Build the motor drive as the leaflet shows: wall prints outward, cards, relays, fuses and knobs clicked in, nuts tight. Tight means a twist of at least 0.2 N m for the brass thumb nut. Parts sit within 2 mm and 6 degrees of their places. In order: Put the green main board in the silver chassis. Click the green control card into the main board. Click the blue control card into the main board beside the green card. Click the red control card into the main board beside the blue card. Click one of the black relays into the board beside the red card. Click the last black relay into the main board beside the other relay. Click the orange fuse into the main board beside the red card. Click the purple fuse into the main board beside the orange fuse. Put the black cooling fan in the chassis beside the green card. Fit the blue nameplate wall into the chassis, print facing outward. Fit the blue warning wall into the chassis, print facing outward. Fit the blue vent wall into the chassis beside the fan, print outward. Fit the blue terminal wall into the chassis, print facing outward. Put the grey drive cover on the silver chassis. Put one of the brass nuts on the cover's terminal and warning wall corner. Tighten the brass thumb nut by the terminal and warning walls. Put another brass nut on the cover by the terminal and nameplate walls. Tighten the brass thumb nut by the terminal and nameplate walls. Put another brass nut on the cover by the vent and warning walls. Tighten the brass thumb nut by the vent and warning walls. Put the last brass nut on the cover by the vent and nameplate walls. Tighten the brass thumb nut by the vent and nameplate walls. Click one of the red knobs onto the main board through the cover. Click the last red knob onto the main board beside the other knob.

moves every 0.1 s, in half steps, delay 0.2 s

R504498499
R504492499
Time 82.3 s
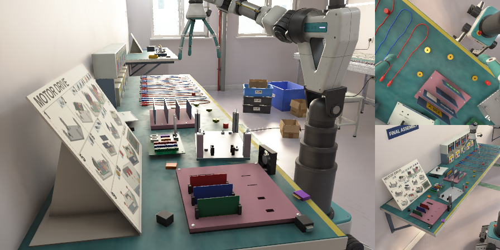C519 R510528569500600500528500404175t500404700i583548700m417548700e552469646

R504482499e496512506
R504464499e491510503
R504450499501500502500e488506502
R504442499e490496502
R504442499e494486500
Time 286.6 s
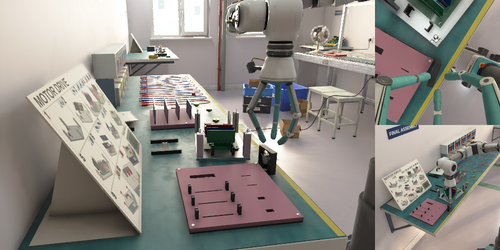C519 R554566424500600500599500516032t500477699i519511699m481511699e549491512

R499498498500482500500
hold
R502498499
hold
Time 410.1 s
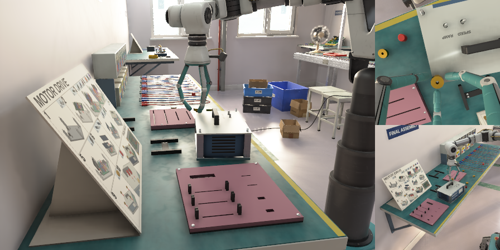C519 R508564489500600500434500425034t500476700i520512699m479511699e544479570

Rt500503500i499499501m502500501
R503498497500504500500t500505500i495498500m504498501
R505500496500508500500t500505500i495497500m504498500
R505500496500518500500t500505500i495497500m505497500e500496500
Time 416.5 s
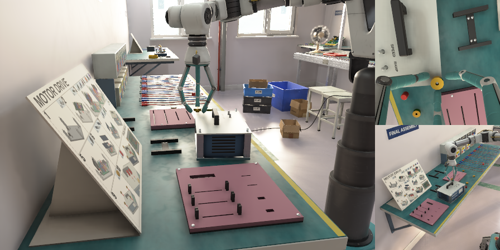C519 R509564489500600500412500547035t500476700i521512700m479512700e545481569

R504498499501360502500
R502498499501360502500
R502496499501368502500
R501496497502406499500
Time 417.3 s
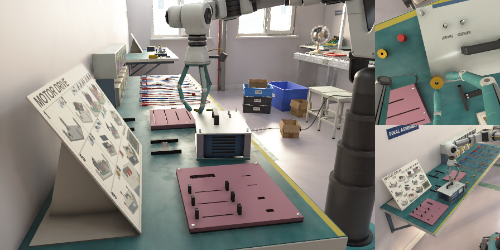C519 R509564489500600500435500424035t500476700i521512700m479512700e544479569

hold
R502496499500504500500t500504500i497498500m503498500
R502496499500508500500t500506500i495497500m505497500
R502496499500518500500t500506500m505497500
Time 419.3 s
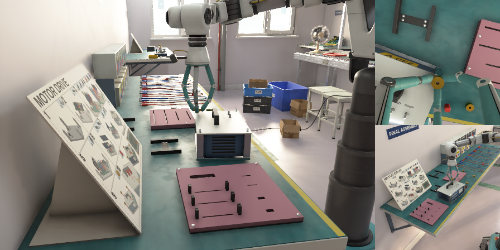C519 R509564489500600500525500597019t500484699i514508699m486508699e545484570

R503496501500576500500
R503496501500568500500
R503496501500564500500
R503496501501564502500t500517494i478489491m520487491
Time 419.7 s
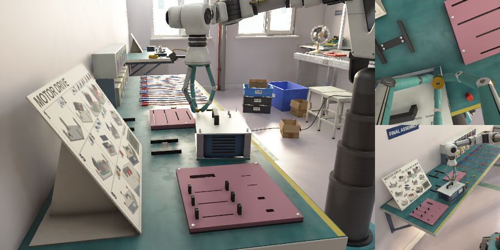C519 R509564489500600500572500570019t500484699i515507699m487508699e545484570

R502498499500494500500
Ri476490490m519486491
hold
Rt500516494i477490491m519486491
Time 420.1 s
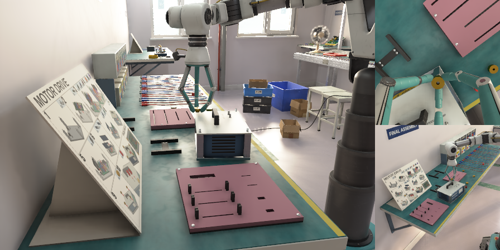C519 R509565489500600500584500555019t500484699i515507699m488509699e545485570

hold
Rt500517494i476488490m521486491
R504496500501506502500
R505494502501514502500
R505494502503522501500
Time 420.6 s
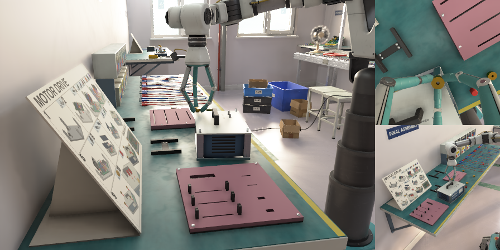C519 R509565489500600500579500561019t500485698i514508699m487508699e545485570

R503496501502524499500
R503496501500526500500
R504496500500526500500
R504496500500526500500i475491490m520484490
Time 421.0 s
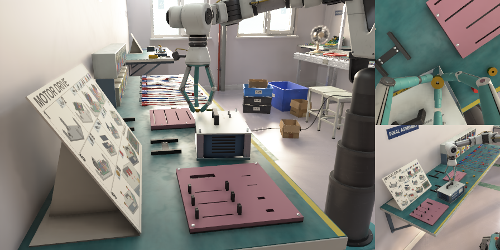C519 R509564489500600500585500553019t500484699i515507699m487509699e545485570

R504496500500524500500
R504496500500524500500i475493490m520483490
R504496500500524500500
R504496499500524500500i475495490m519481490
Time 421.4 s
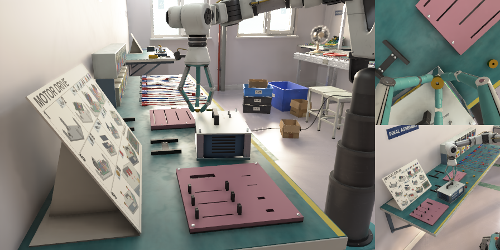C519 R509564489500600500592500539019t500484698i514505698m488510699e545485570

R504496499500524500500i475497491m518480490
R504496499500524500500
R504496499500526500500
R504496499500526500500i474498491m517479490
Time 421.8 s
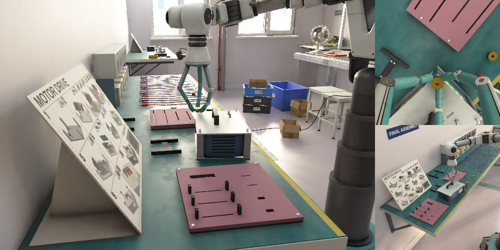C519 R509564489500600500597500526018t500484698i514504698m488510699e546485570

R506496498500526500500
R505496496501524502500
R505494496501524502500t501517494i477495491m522481489
R505494496500524500500
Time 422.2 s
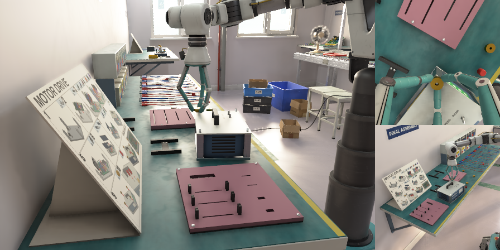C519 R509565489500600500599500511019t500484698i512507698m485508699e546486570

R504496494500524500500
R504496494500524500500
R504494494500524500500
R505494496500524500500
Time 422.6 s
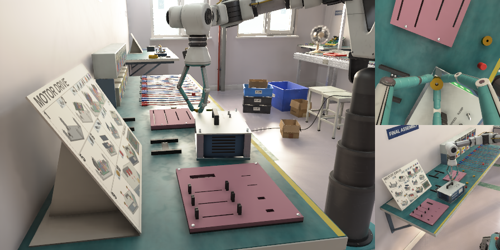C519 R509565489500600500600500497019t500484698i512507698m484508699e546486570

R503494497500524500500
hold
hold
hold
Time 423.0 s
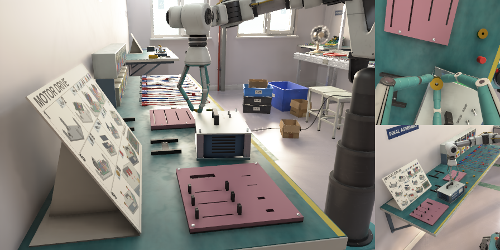C519 R509564489500600500598500482019t500484698i512507698m484508699e546487570

R502496495500502500500
hold
hold
R503494497500498500500t500513496i482495493m518484491
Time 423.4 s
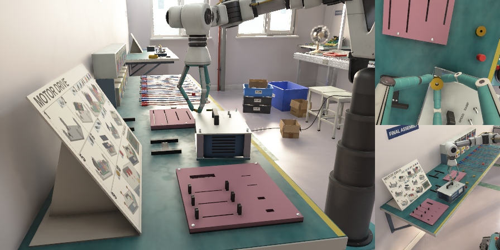C519 R509565489500600500598500479018t500484698i512507698m485508699e546487570

R503494497500494500500t500505499i493499498m507494498
R503496497500486500500t500499500i500501500m499500500
R503496497500478500500t500499500i501501500m499501500
R503496497500470500500t500499500i501501500m498501500
R503496497500458500500t500499500i501501500m498501500
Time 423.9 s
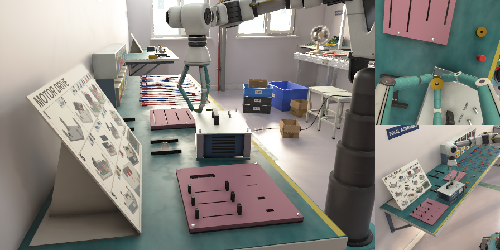C519 R509564489500600500598500482021t500483699i513507699m484509700e546487570

R504498499501430502500t500496500i505503500m496502500
R504498499501402502500t500492500i508505500m495503500
R503498501500384500500t500493500
R503498501500378500500t500497500
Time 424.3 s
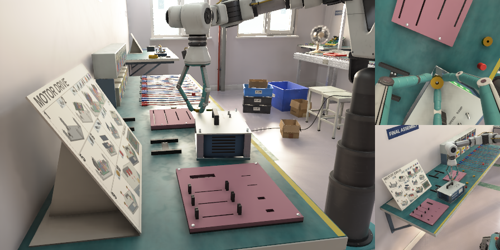C519 R509564489500600500600500507027t500480699i516509699m482511700e546486570

R502498499500376500500i501501501
R502498499500374500500
R502496499500374500500
R502498499500382500500
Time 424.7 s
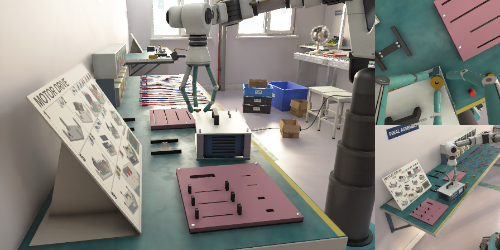C519 R509564489500600500571500570039t500474699i523513699m478513700e545485570

R502498499500418500500
R502498499501456502500
hold
hold
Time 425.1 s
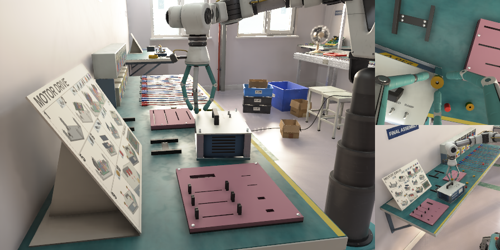C519 R509564489500600500511500599039t500474699i523513700m478513700e545484570

hold
Rt500502501i497498500m503499500
R502496499501500497500t500507501i495497500m504497500
Rt500509500m504497500
Rt500506500i495497500m504497500
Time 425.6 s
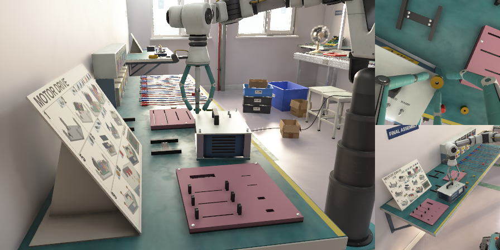C519 R509564489499600500504500600038t500475699i522513700m478513700e545483570

Rt500501500i495497500m504498500
Rt500503499i498498499m502499499
Rt500509497i492495497m508495497
Rt500515495i485492494m514492494
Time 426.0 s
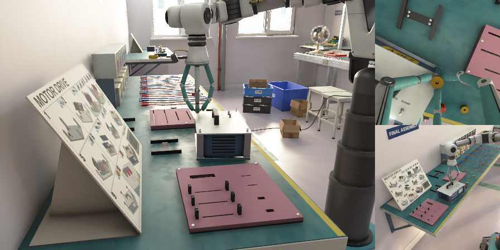C519 R509564489501600501504499600025t500481700i516509700m483509700e545483570

R504498499i485492494m515492494
Rt500517494i482490492m518490493
Rt500518494i479488491m519489492
Rm519489492
Rt500518494i478488491m520489492
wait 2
R502498499498510501500
R502498499499518503500e500494504
R502498499499522503500
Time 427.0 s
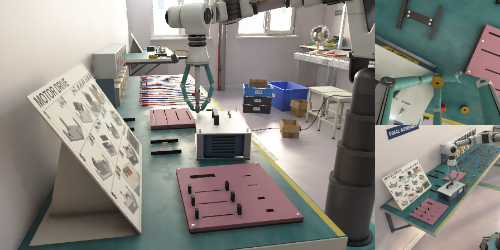C519 R509564489501600501504499600019t500483699i514508699m487507698e545483570

R502496499501524502500
R502498499500524500500
R502498499500524500500
R503498501500524500500t500515495i481492493m515488494
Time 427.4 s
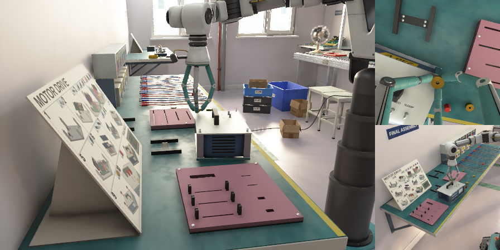C519 R509564489500600500517500599019t500483699i514507699m487509698e545483570

R503498501500524500500t500512496i484495494m511490495
R503498501500524500500m511489495
R502498499500524500500t500514495i481495493m513487494
R504498499500526500500t500516494i478495492m515485492
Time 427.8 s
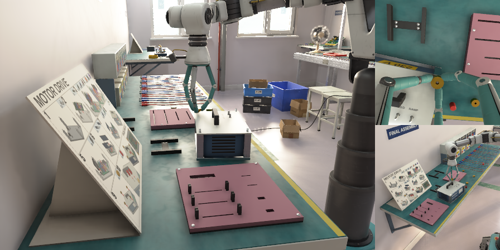C519 R509564489500600500531500595019t500483699i515506699m488510698e545483570

R504496499500526500500t500518494i476494491m517483491
R504496499500526500500
R504496499500524500500i475495491m517482491
R504496499500524500500i475496491
